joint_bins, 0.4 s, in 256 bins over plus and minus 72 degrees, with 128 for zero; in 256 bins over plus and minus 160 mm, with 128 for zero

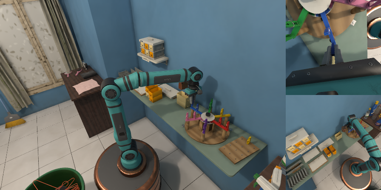R joints -21 -6 102 0 85 -106, 556 192 1004, 0 0 -100, -80 -61 0, 9. Base. Camera 455 -783 1718, -22 81 -55, 98 19 -11

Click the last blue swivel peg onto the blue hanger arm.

128 128 129 128 127 128 0 128 128 128
